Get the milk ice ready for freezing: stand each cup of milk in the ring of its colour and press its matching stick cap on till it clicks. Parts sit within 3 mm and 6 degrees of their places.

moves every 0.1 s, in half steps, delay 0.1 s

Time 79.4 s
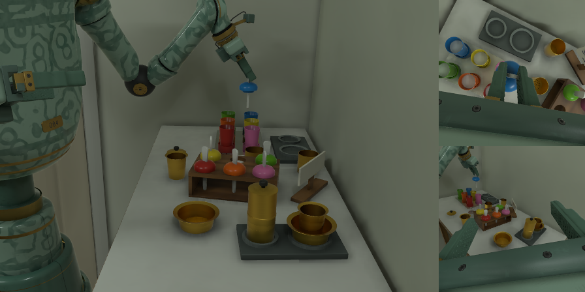C520 R445537413575508566564465431110e343568394 L526564567554583513523500403016e445568571

L516510615503474499500e495482536
L515526606501476498500e490486532
L512542592500478500500e483492528
L507548560502486501500e480498518
L504544529503494499500e480504507
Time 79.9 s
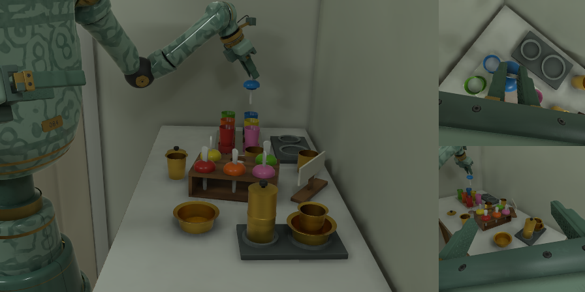C520 R445537414575508566564465431110e343568394 L530569595550583524544499410016e443564580

L500528506501498498500
hold
hold
hold
L503502514
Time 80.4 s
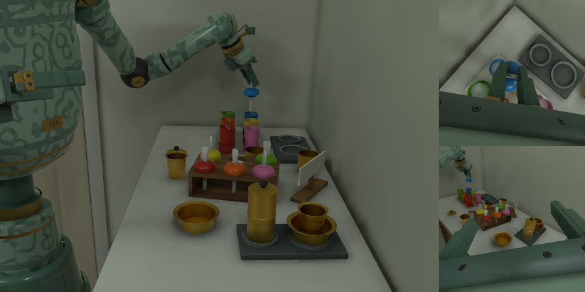C520 R445537414575508566564465431110e343568394 L531575599550583526546500411016e440565581

L506506528
L506528530
L503552525
L501560513
L500556504e485510494
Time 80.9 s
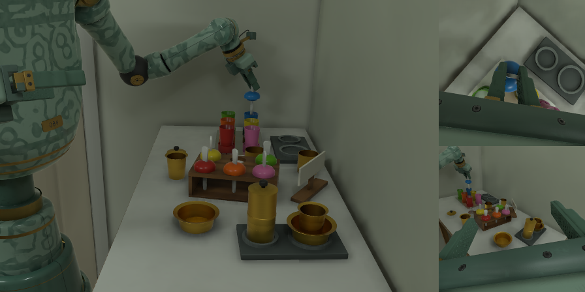C520 R445537414575508566564465431110e343568394 L532581604549583526546500411017e438564583

L500546500e488510491
L498536499e491508495
L498526499
L500520500
L500510500499500502500
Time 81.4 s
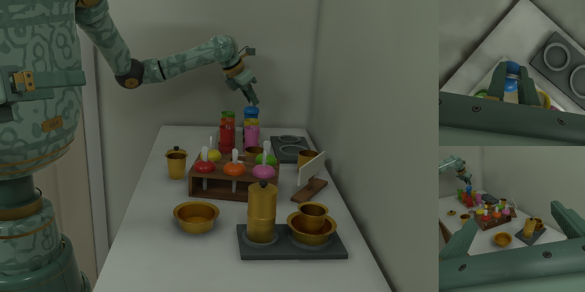C520 R445537414575508566564465431110e343568394 L532593605550583526547500411018e435566582

L500508500499500502500
hold
hold
hold
L500514500
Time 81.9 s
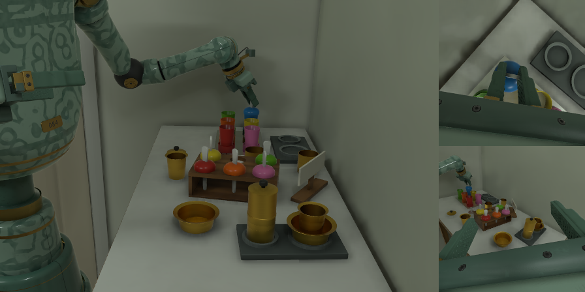C520 R445537413575508566564465431110e343568394 L532593605549583526547500412018e435566582

L502520501499500504500
L502528501
L503534499498500506500
L502538501
L504540501
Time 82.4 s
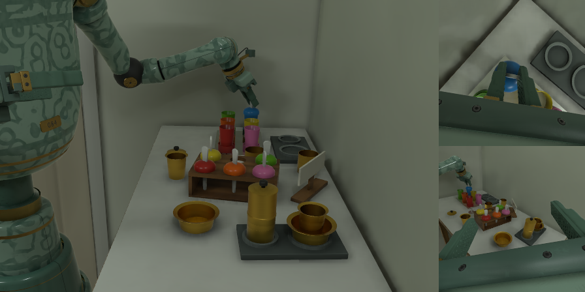C520 R444537413575507566564465431110e343568394 L532593605549583526547500412018e436565583

hold
hold
hold
L503530499
L503520499499500504500
